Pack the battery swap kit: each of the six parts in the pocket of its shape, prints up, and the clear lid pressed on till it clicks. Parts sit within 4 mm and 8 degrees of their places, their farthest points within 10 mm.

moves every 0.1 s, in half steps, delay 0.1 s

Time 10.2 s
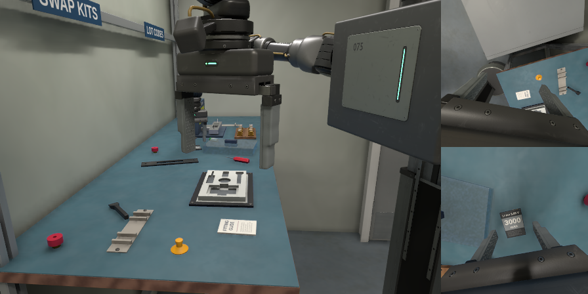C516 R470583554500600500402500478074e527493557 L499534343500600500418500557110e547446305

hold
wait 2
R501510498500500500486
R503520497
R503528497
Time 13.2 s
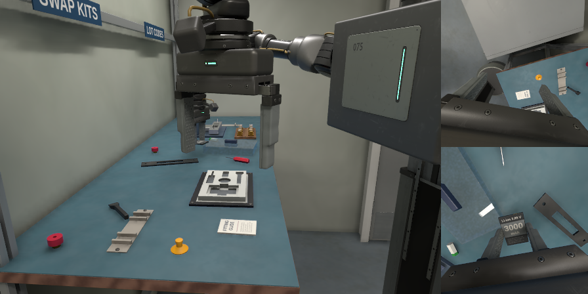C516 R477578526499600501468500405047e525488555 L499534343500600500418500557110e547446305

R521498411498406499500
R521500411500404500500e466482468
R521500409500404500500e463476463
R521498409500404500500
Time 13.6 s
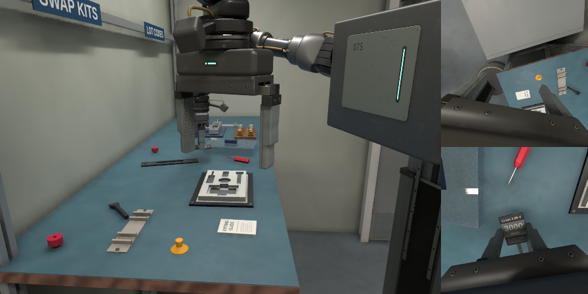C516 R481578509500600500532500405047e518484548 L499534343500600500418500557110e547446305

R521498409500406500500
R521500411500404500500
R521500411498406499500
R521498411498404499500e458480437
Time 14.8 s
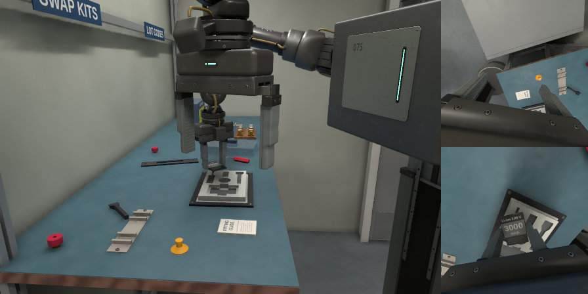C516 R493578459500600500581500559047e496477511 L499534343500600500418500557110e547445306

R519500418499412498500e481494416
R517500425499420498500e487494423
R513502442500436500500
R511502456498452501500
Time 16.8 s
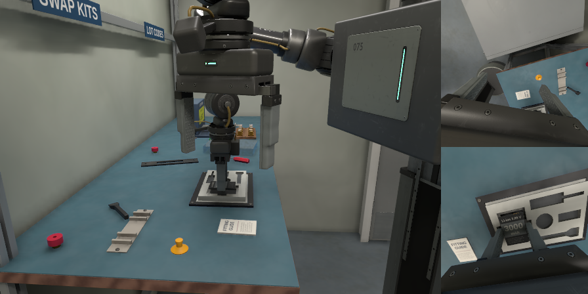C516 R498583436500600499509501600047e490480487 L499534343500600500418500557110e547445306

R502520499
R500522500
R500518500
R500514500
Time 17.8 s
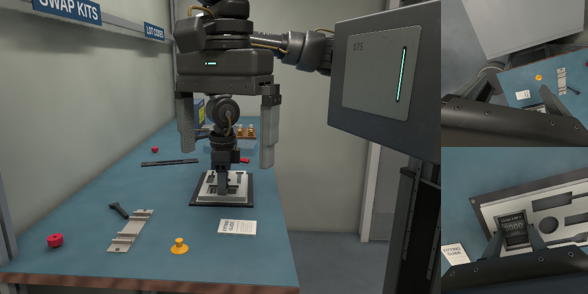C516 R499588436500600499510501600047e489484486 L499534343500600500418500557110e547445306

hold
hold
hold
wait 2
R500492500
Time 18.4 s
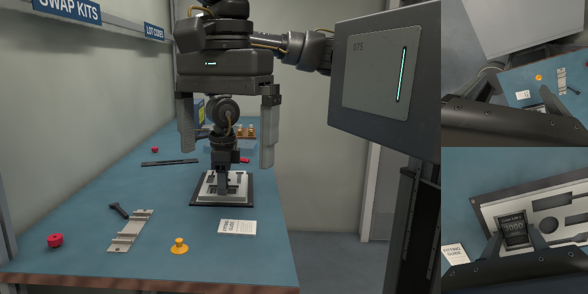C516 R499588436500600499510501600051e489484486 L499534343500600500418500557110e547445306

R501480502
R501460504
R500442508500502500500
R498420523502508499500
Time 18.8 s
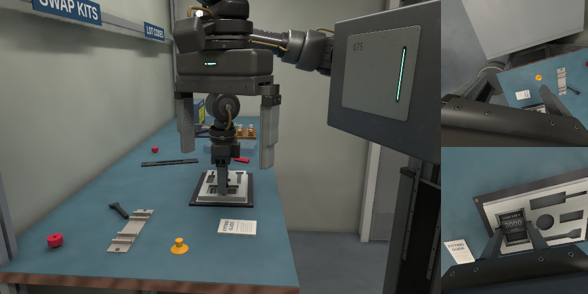C516 R499581437500600499510501600051e491479488 L499534343500600500418500557110e547445306

R495406543502514499500e529424554
R492400569500520500500e542420584
R492400591500528500500e555426607
R490410608499534498500e563444622
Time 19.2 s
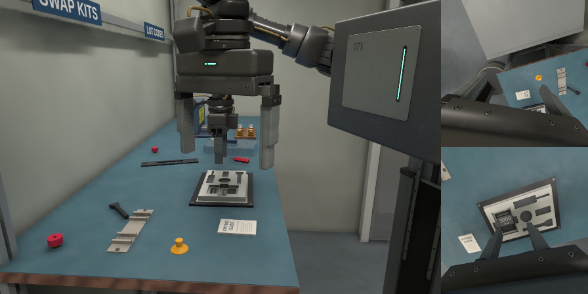C516 R497562449499600500523500597051e498464503 L499534342500600500418500557110e547445305

R490424613499536498500
R489446605502532499500
R493468587502528499500
R494484562502520499500
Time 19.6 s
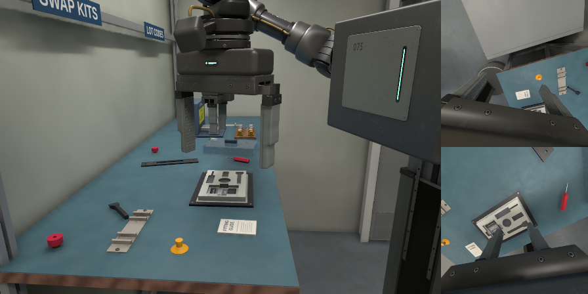C516 R495551469500600500543501590051e510459525 L499534343500600500418500557110e547445305

R497492540502514499500
R497498519
R498500509
R499500502500500500500
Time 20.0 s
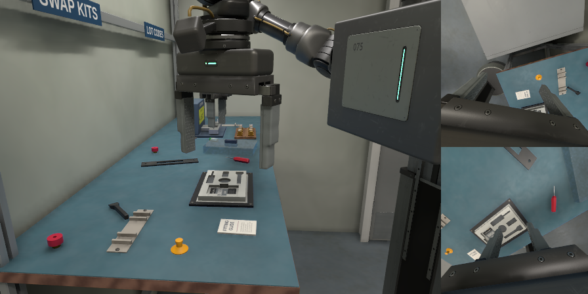C516 R495550474500600500549500587051e513460529 L499534343500600500418500557110e547445305

R500500500
hold
hold
B501500496
B503500484
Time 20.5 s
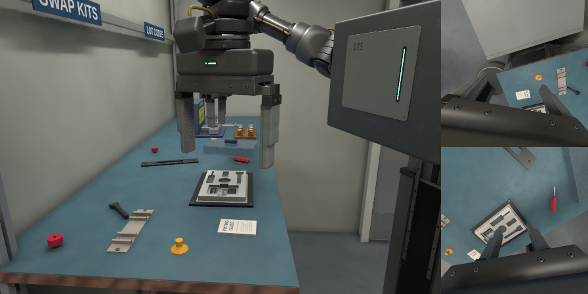C516 R495550474500600500549500587051e513460530 L499534343500600500418500557110e547445306

B506500466
R499502504 L497500505 B510500449
B512499438
R500502506 L496500507 B513499431
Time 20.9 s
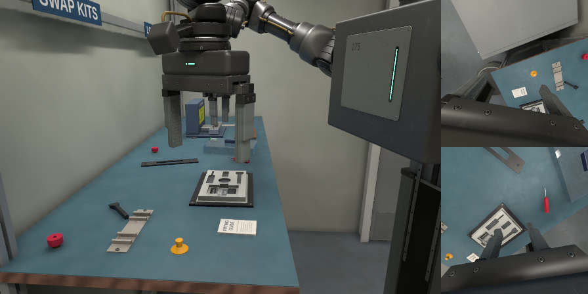C516 R498550486500600500558500581051e524460541 L489534355500600500425499566110e528445315

B513499431
B512499437
B511499447
B508500461
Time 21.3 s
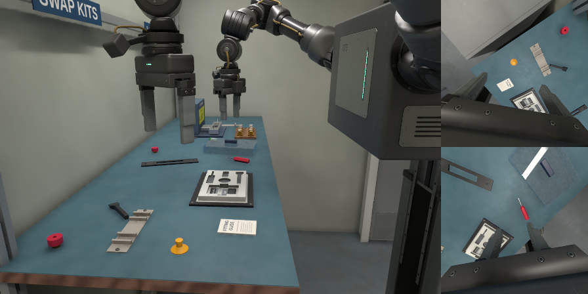C516 R508550507500600500573500569051e544460555 L473534380500600500439500579110e505445332

L501500496 B504500479
R499498496 L500500494500500500500
R500498494 L504498493
L503498495
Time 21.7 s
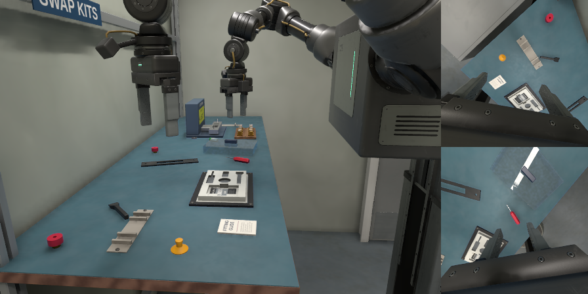C516 R512550513500600500577500564051e548460558 L469534388500600500444500583110e501445336

hold
hold
hold
hold
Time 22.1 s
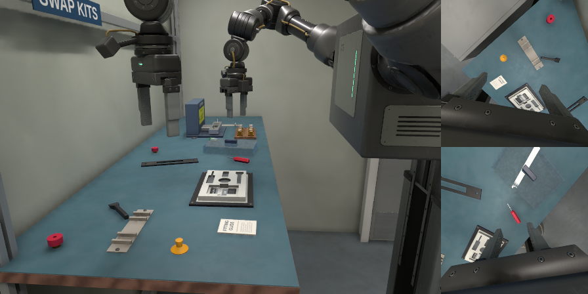C516 R511550512500600500576500565051e547460557 L469534387500600500443500582110e501445336

hold
hold
hold
hold
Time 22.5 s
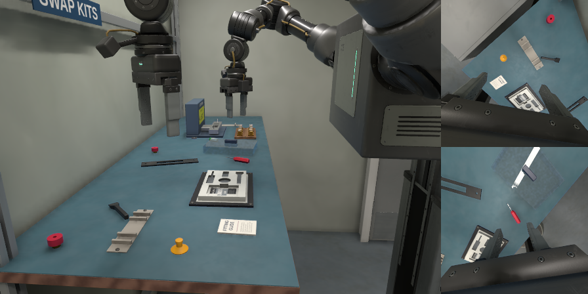C516 R511550512500600500576500565051e547460557 L469534387500600500443500582110e501445336

L502504499500500500460
L503514497500500500460
L508536490500498500460
L510560483500496500460
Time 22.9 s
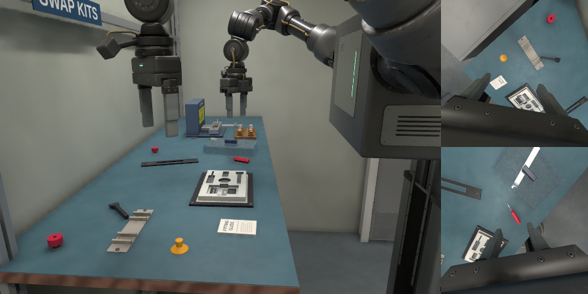C516 R511550512500600500576500565051e547460557 L470535387500600500443500582083e500447335

L518588474500494500500
L522606467500492500500
L527622463500490500500e465586462
L527626463500490500500e463596464
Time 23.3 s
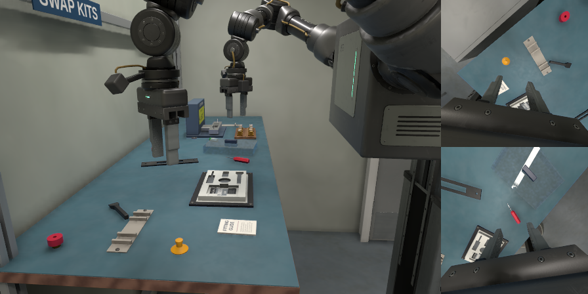C516 R511550512500600500576500565051e547460557 L473553382500600500439500580050e494459329

L523620469500492500500
L516606477
L513582486500496500500e481568491
L509554493e488556487
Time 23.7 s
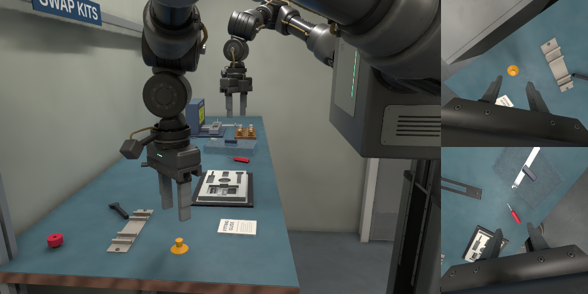C516 R511550512500600500576500565051e547460557 L477576376500600500436501577050e489475326

L503528497e493536491
L501512498e497518497
L498502501
hold
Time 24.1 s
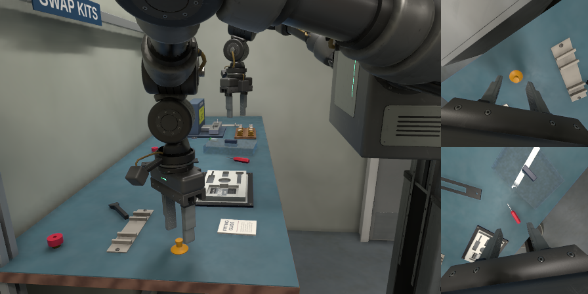C516 R511550512500600500576500565051e547460557 L478581375500600500435500576050e488480324

hold
hold
hold
L498510501500500500476
L497520503
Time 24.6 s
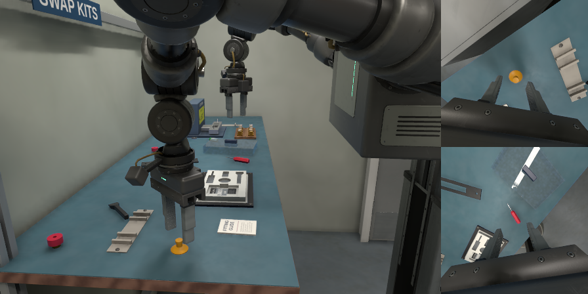C516 R511550512500600500576500565051e547460557 L478582375500600500435500576050e488481325

L497528505
L499526502
L500520500
L500512500
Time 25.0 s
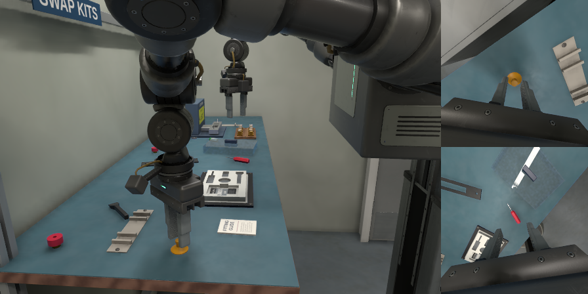C516 R511550512500600500576500565051e547460557 L477587376500600500435501576026e486484326

hold
hold
hold
L500500500500500500484
hold
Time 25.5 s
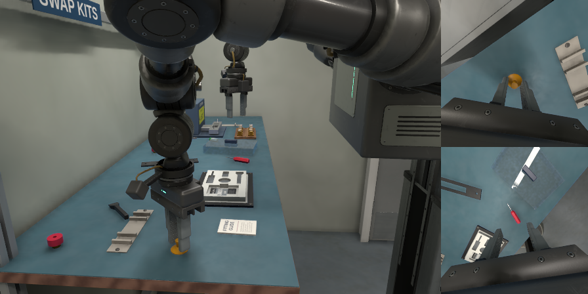C516 R511550512500600500576500565051e547460557 L477588376500600500435500576026e486485326

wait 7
L500500500500500500496
hold
hold
L501484504
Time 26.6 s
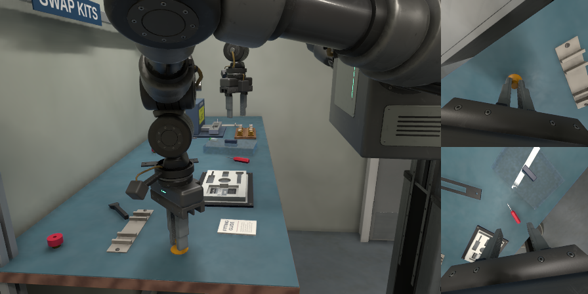C516 R511550512500600500576500565051e547460557 L477588376500600500435500576014e486485326

L503468510500502500500
L507450525500508500500
L514444544500512500500
L524450572500520500500
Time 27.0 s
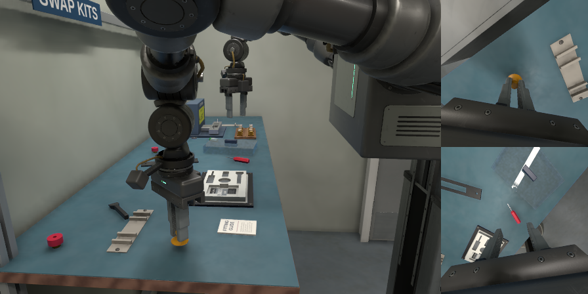C516 R511550512500600500576500565051e547460557 L478581379500600500438500578014e486479329

L529466598500526500500e484468592
L535484619500532500500e481480617
L539494632500534500500e482492631
L545498639500536500500e490498638
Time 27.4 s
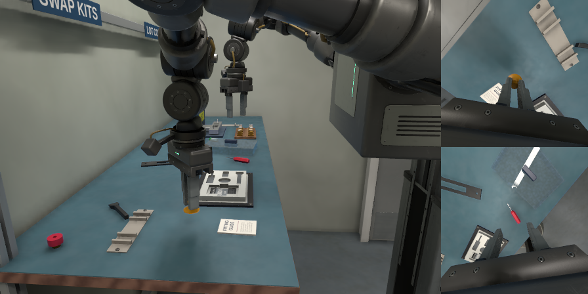C516 R511550512500600500576500565051e547460557 L484575399500600500453500588014e483475350

L542500638500536500500e501498639
L544502637502538499500
L544504635502536499500
L539508628502534499500
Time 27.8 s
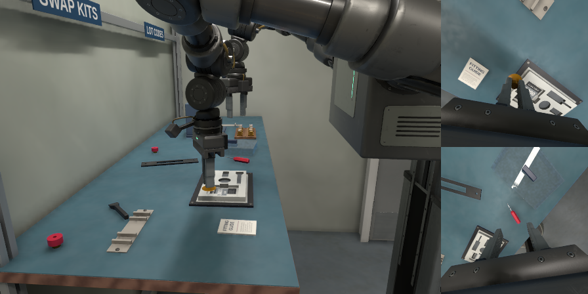C516 R511550512500600500576500565051e547460557 L492575426500600500476500597014e484475377

L536510617500532500500
L527514592500526500500
L521516569500518500500
L511518540502510501500
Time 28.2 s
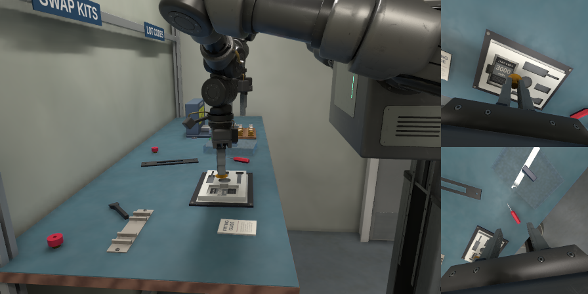C516 R511550512500600500576500565051e547460557 L499578448500600499496501600014e490479396

L505516519502506501500
L502512506
L501508502
hold
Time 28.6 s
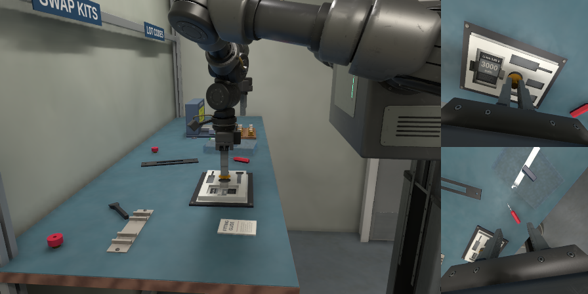C516 R511550512500600500576500565051e547460557 L500580452500600500500500600014e490481399

hold
hold
hold
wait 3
L500502500500494500500
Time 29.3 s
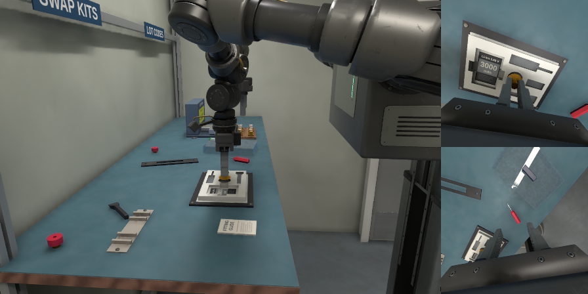C516 R511550512500600500576500565051e547460557 L500581452500600500500500600014e490481399

L500506500500486500500
L500512500500474500500
L500516500500464500500
L500514500500460500500
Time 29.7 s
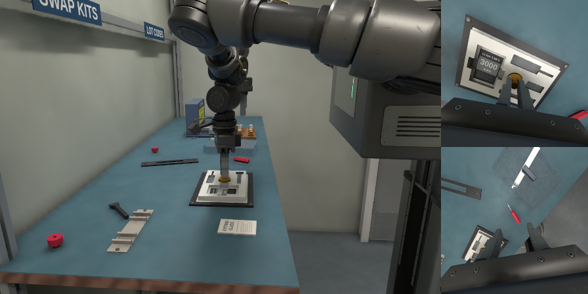C516 R511550512500600500576500565051e547460557 L500583452500600500484500599014e490483399

L500510500500464500500
L502506499500472500500
L502504499500480500500
hold
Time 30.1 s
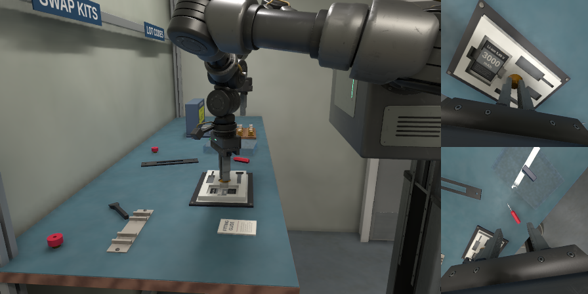C516 R511550512500600500576500565051e547460557 L500584452500600500464500593014e489486399

L500500500500496500500
hold
hold
L500500500500500500510
L500500500500500500506
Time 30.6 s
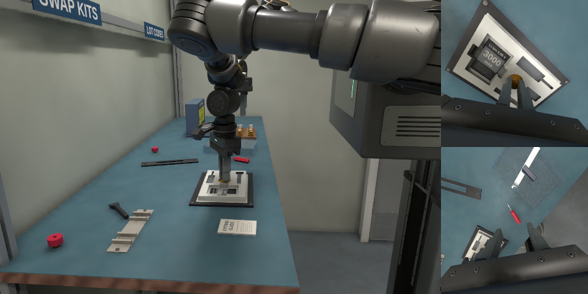C516 R511550512500600500576500565051e547460557 L500584452500600500462500593014e489486399

hold
hold
hold
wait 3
L500492500
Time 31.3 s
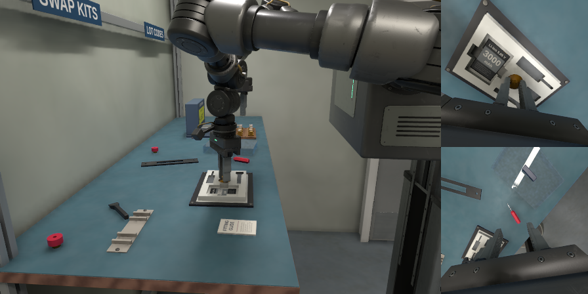C516 R511550512500600500576500565051e547460557 L500584452500600500462500593020e489486399

L500482500
L501472496
L502468491500502500500
L502472477500506500500
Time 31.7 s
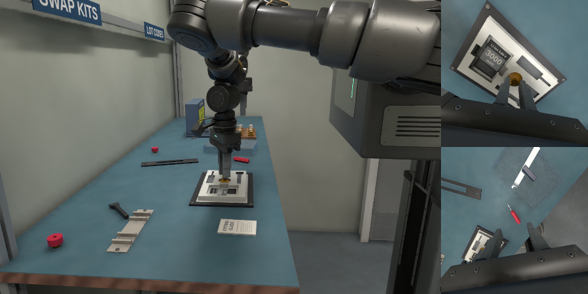C516 R511550512500600500576500565051e547460557 L500580451500600500463500593020e489483398

L503480458500512500540
L504490431500518500540
L506496409500524500540
L507500390499528498540
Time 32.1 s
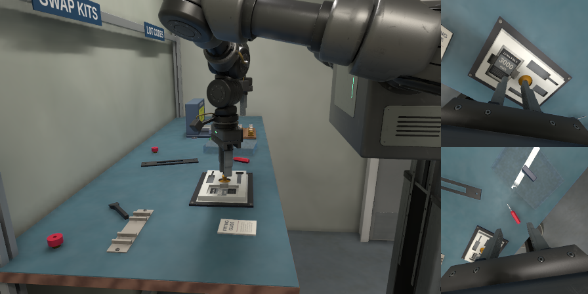C516 R511550512500600500576500565051e548460557 L501577439500600500473500596044e486479387

L508500378499532498538e478482398
L509500373500534500500e483482395
L508500371498534501500e489484393
L510504379498532499500
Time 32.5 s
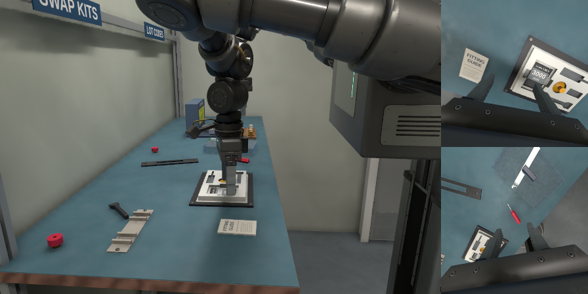C516 R511550512500600500576500565051e547460557 L502577415499600500496500600082e483476367

L508508392498528499500
L506516415500522500500
L506524438500516500500
L504526462500510500500
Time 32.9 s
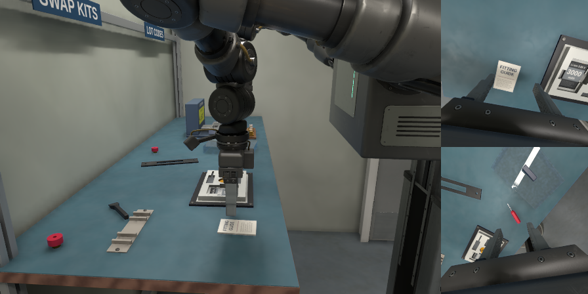C516 R511550512500600500576500565051e547460557 L504580397500600500512500599082e482479350

L502522479498506499500
L500514492
hold
hold
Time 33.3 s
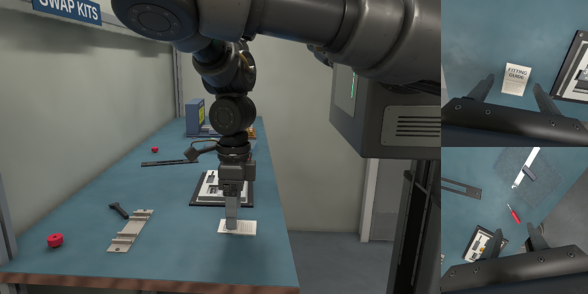C516 R511550512500600500576500565051e547460557 L504583394500600499515501599082e481482348

L500500500
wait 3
L501510502500500500486
L503520503
L503528503
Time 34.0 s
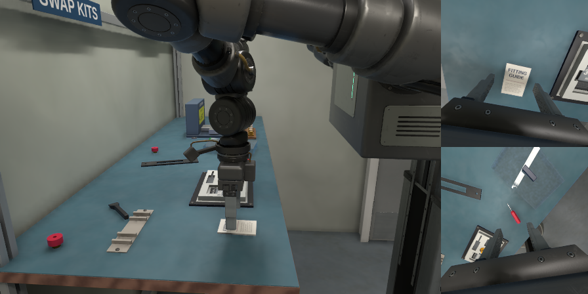C516 R511550512500600500576500565051e547460557 L504584395500600499514501599076e481484349

L501526504
L501520502
L500512500
L500506500
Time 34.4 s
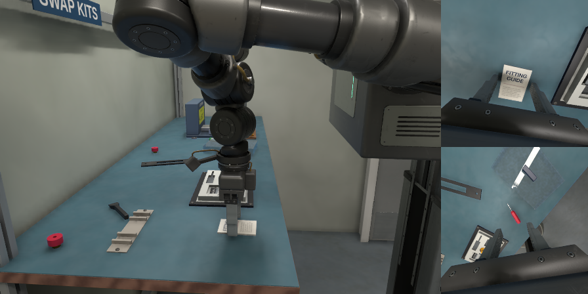C516 R511550512500600500576500565051e547460557 L504589395500600499514501599068e480488350

hold
hold
L500500500500498500485
hold
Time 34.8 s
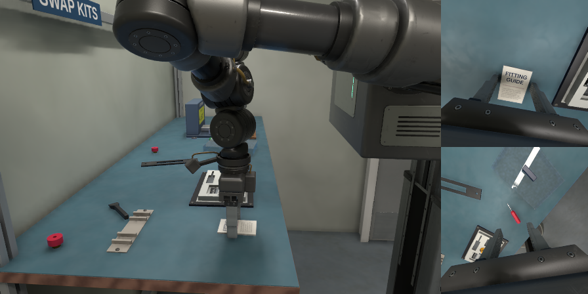C516 R511550512500600500576500565051e547460557 L504590395500600499514501599068e480488350

hold
hold
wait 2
L501486504
L499470511e504466507
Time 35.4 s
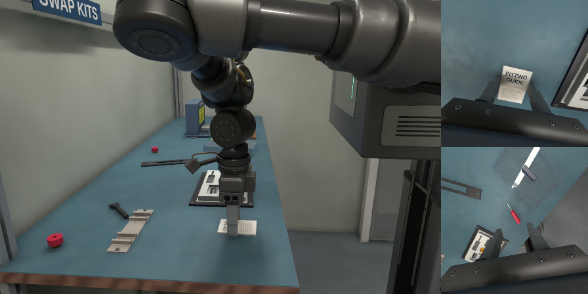C516 R511550512500600500576500565051e547460557 L504589395500600499514501599055e480487350

L494450531e509448525
L490442555501498502500e509444541
L485452587e506458567
L481468613500496500500e507474592
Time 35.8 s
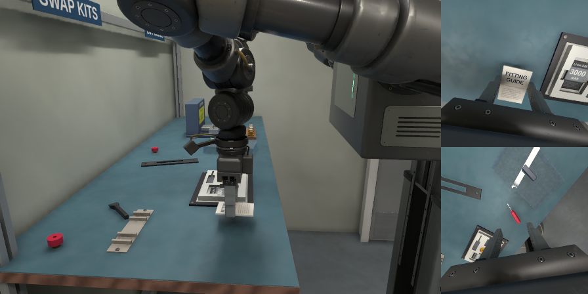C516 R511550512500600500576500565051e547460557 L502579405500600500513500599055e482478358

L479488626499496498500e508494606
L477502627500496500500
L480512607502496499500
L486518583502496501500
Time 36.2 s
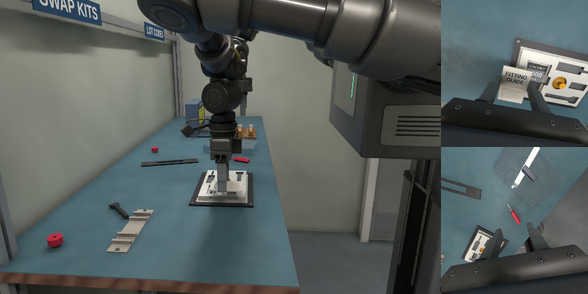C516 R511550512500600500576500565051e547460557 L498579429501600499510501599055e484478378

L491520550
L494518524
L498514509
L499510502
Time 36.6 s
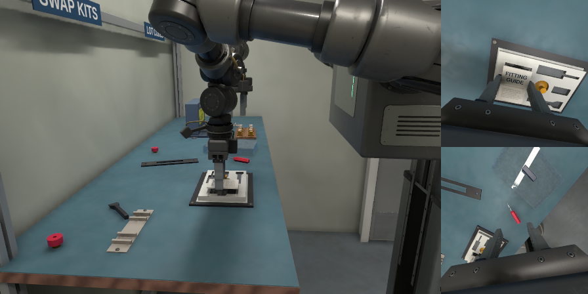C516 R511550512500600500576500565051e547460557 L497582436500600500509500600055e484482384

hold
L500502500
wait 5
L500502500
L500504500
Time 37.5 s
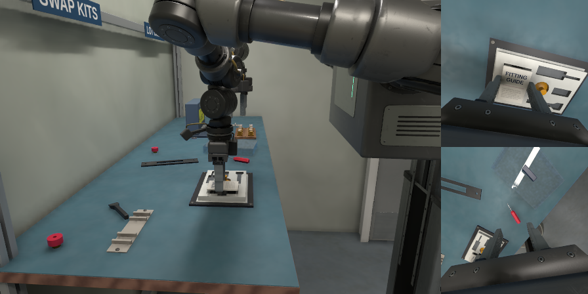C516 R511550512500600500576500565051e547460557 L497583436500600500509500600055e484483385

L500510500
L499512498
L499510498
hold
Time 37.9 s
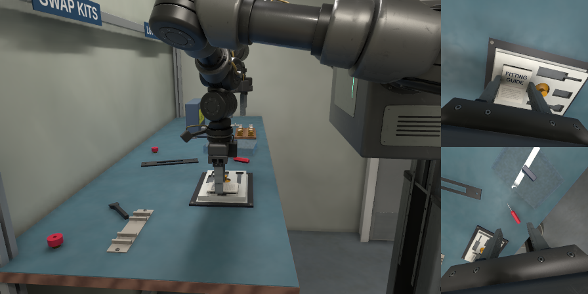C516 R511550512500600500576500565051e547460557 L497585436500600500509500600055e484484385

L502502499
hold
hold
L500500500
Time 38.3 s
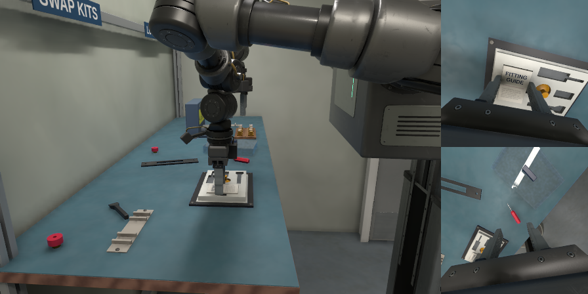C516 R511550512500600500576500565051e547460557 L497585436500600500509500600055e484484385

hold
L500500500500500500506
hold
hold
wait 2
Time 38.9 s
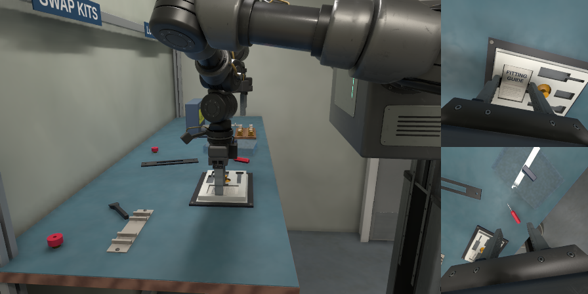C516 R511550512500600500576500565051e547460557 L497585436500600500509500600061e484484385

hold
L498492499500498500500
L493482498500492500500
L482470495500480500500
L470464490500466500500
L450468483500446500500
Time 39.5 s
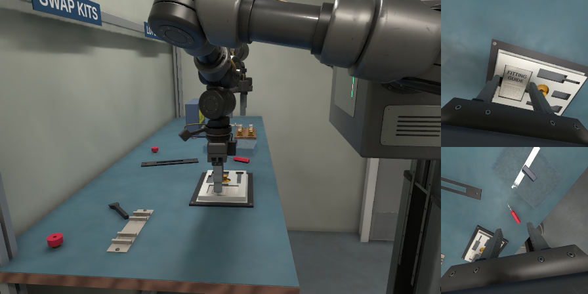C516 R511550512500600500576500565051e547460557 L495581435500600500500500600061e484481382

L433478477500428500485
L418490473500412500500
L410496469500404500500
L404500468500398500500
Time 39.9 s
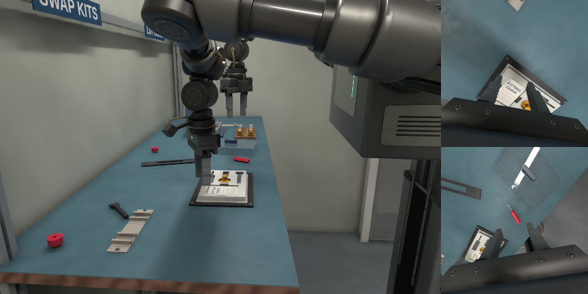C516 R511550512500600500576500565051e547460557 L481577431500600500452500588046e482482375

L406500468500398500500
L406500468501396502500
L406500468501396502500
L404500468501396502500e499506504
